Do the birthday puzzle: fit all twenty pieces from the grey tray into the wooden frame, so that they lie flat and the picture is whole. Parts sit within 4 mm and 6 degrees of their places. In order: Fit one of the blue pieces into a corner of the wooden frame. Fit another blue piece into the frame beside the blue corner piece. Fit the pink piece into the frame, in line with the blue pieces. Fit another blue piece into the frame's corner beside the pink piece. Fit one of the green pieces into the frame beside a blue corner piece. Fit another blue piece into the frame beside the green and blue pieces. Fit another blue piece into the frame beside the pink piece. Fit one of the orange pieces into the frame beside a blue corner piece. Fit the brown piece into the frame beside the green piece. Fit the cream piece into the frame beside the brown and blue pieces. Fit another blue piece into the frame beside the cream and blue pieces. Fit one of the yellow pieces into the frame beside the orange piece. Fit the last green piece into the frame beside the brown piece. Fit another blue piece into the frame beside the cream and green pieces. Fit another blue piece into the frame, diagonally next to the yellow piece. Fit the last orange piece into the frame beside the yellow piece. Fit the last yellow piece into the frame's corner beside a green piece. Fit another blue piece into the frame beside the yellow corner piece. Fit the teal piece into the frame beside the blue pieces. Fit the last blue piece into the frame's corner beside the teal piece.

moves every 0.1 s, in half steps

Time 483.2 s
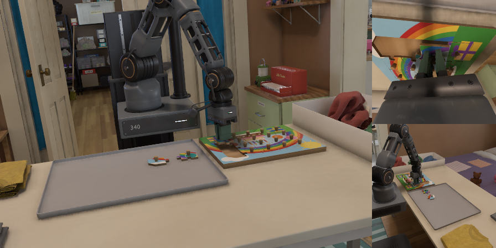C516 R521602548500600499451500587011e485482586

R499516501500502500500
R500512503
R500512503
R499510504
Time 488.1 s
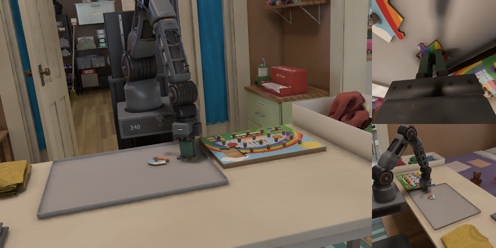C516 R491608533499600499534501594011e472483575

R500480503500494500500
R504462504500484500500
R513460504500458500500
R520468502500430500500
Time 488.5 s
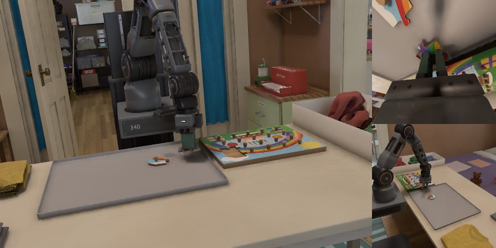C516 R492601533499600499518501598011e471480579

R524476504501416499500
R528484505501414499500
R530492503500414500500
R527494504500412500500
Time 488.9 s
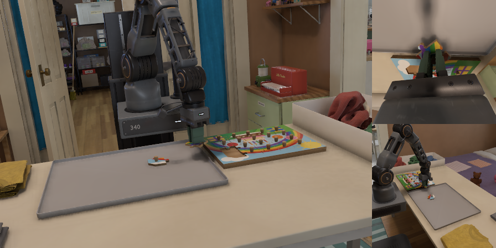C516 R498597534500600499455500589011e472478581

R526496505501412499500
R526498505501414499500
R526500505500414500500
R527500504499414499500
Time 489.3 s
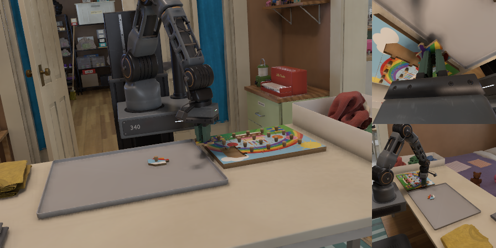C516 R505597534500600500406500535011e474479582

R527502504499414499500
R526502505500412500500
R526500505500412500500
R527502504500414500500
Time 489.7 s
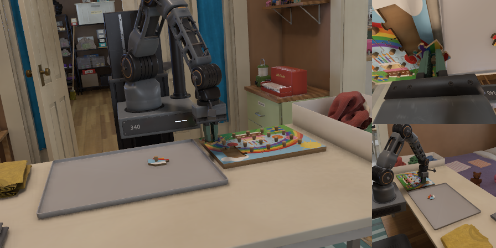C516 R511597534500600500405500469011e477480582

R527502504500414500500
R530502503500414500500
R531504505499416499500
R531504505499422499500
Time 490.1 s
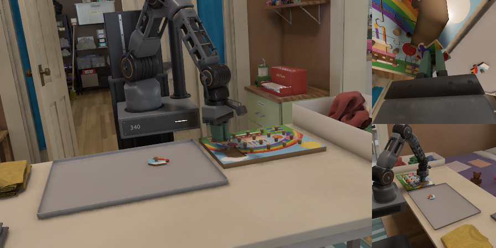C516 R517597535500600500437500423011e481482581

R528506505499432499500
R524508504499446501500
R521512504499468501500
R521514504
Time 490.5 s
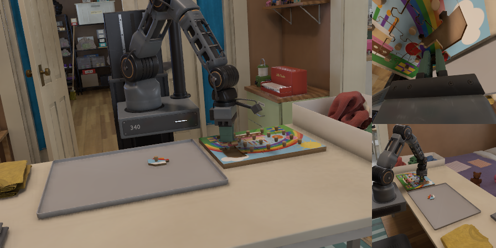C516 R523599535499600499473499404011e484485581

R510510504
R503504503
hold
hold
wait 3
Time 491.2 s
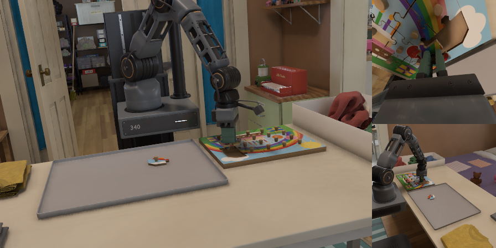C516 R524600535500600499473499404011e485486581

R497512503
R497524503
R500524503
R500516503
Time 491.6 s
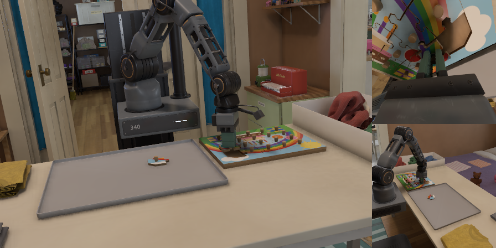C516 R524604535500600499473499404011e487487579

R500512503
R497512503
R499510501
R499506504
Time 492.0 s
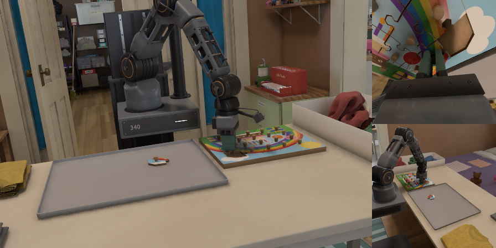C516 R524606535500600499473499404011e488489578

R500504503
hold
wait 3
R499500504500500500516
hold
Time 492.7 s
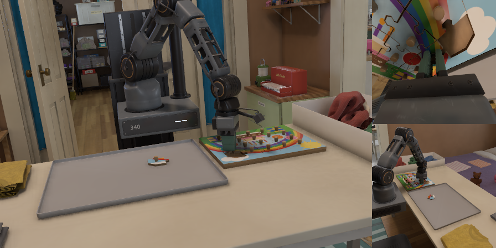C516 R524606535500600500473499404011e488489578

hold
hold
hold
hold
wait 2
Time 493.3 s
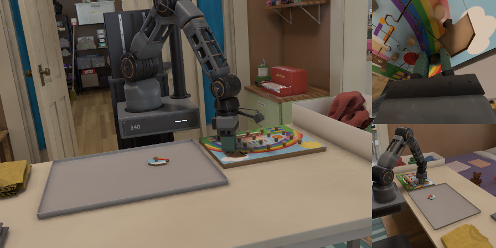C516 R524606535500600500473500404027e488489578

R493474502500502500500
R480450498500506500500
R446454493500514500500
R413474487500524500500
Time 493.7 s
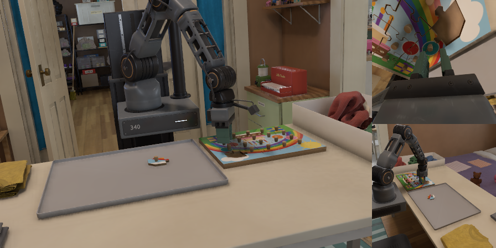C516 R521599534500600499469499405027e482483581

R396488484500530500500
R393496484500534500500
R393502484500536500500
R393502484499536501500
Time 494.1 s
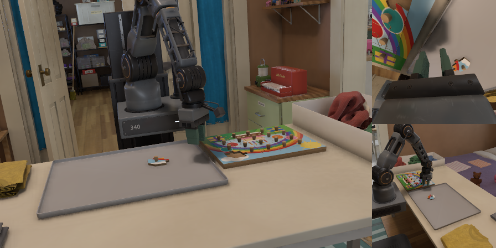C516 R495597530500600500445500416027e470479580

R393502484499536501500
R398504486499532501500
R411508487501526501500
R426512491501518501500
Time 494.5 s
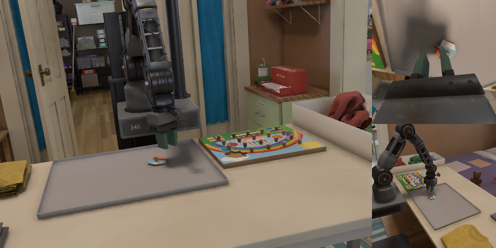C516 R474597527500600500427500431027e460477578

R449518493499510501500
R470522497499504501500
R487514499
hold
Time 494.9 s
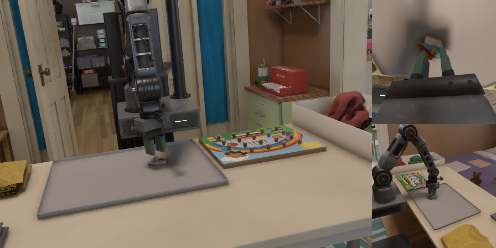C516 R466601525500600500424500435027e457479575

R500502503
hold
hold
hold
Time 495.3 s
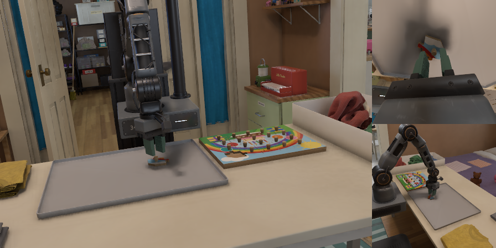C516 R466601525499600500424499435027e457479575

R500518503
R500534503
R500534503
R499524504
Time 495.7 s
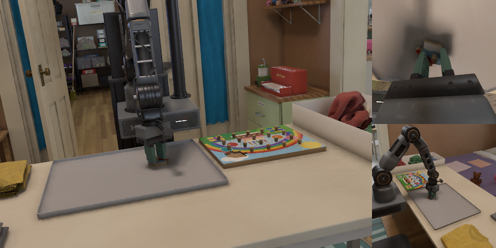C516 R466607525499600500424499435027e458482571

R499514504
hold
hold
R500500503500502500473
hold
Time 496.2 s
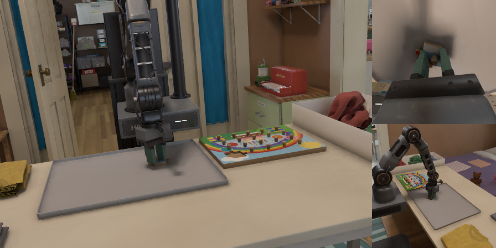C516 R466608526499600500424499435027e458483570

hold
hold
hold
hold
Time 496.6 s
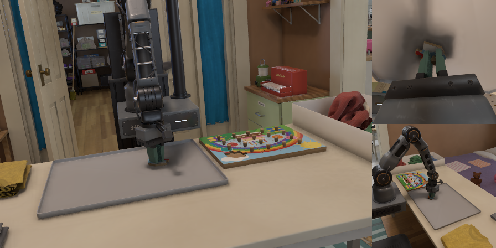C516 R466608526499600500424500436011e458483570

hold
hold
R501478501
R509456503
R537450502500498500500
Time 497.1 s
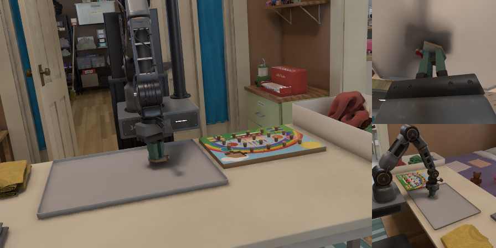C516 R467603526499600500424499436011e458480574

R566456500
R586474496500496500500
R596490497
R600500496
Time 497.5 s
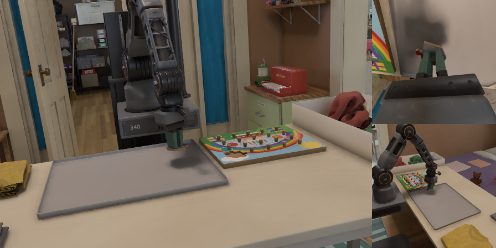C516 R485596524499600500425499434011e466479578

R599502497500496497500
R599502497
R599502497499496499500
R596504497
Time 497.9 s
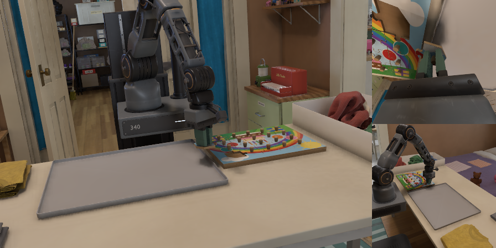C516 R507596523500600499427499432011e476483577

R588504498500498500500
R574508498
R559510498
R541514500
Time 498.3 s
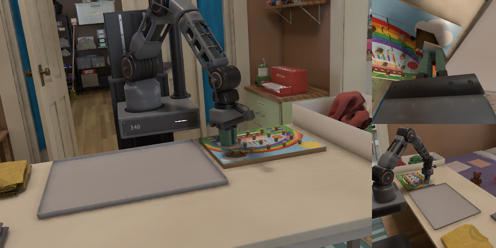C516 R524598522499600500427499431011e485489575

R524516501499498499500
R511510503
R503504503
hold
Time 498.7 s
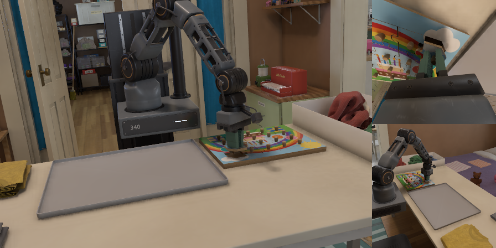C516 R527600522500600499428499431011e487491574

hold
hold
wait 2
R497512503
R497522503500502500500
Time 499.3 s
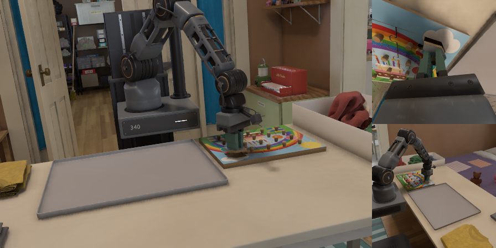C516 R527602522500600499428499431011e487492574

R497522503
R500516503
R500512503
R500512503
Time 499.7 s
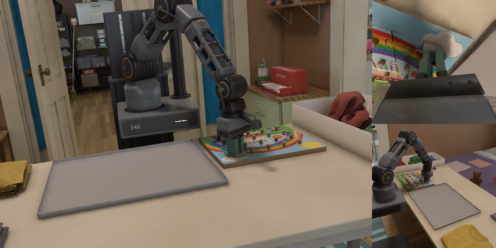C516 R527605522500600499427499431011e488494573

R499510501
R497506503500498500500
hold
R500502503
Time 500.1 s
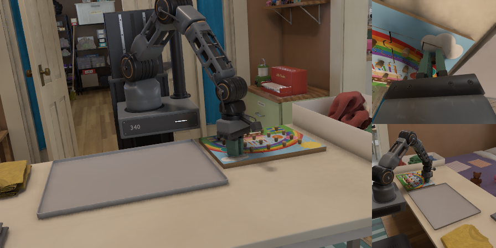C516 R527606522500600499428500431011e488495572

hold
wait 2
R497500503500500500516
hold
hold
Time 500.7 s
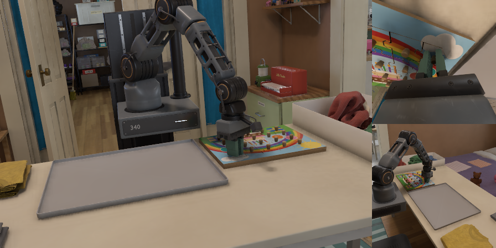C516 R527606522500600500428500431016e488495572

R500500503
hold
hold
hold
hold
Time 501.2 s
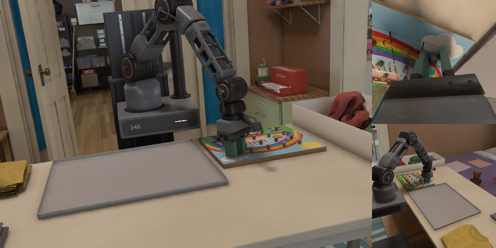C516 R527606522500600500428500431027e488495572

R500476503
R497450503
R490430505
R483420503500500500540
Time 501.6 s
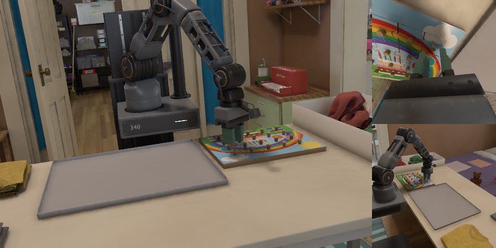C516 R526594522500600499428500431027e485489575

R473418502500500500540
R463424504500500500540
R460438504503500500540
R463450504503500500540
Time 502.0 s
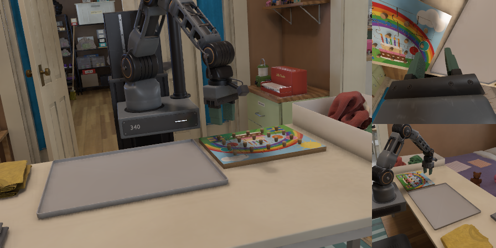C516 R519580522500600500428500431045e477480582

R470464502500500500540
R477474503499500501540
R487486502
hold
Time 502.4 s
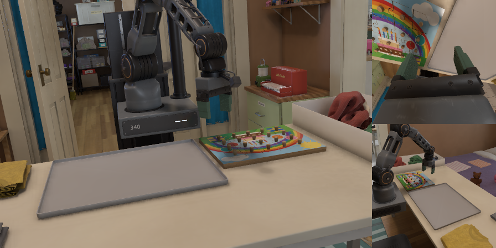C516 R514573522500600500428500431085e473477585

hold
hold
hold
hold
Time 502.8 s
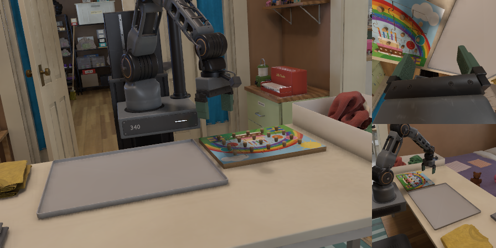C516 R514574522500600500428500431094e473477585

hold
hold
hold
hold
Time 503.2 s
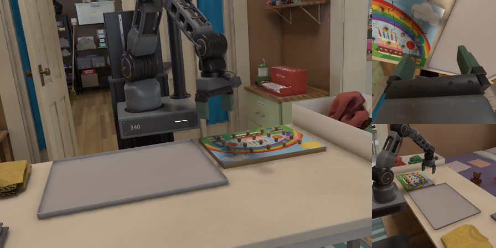C516 R514574522500600500428500431094e473477585

done
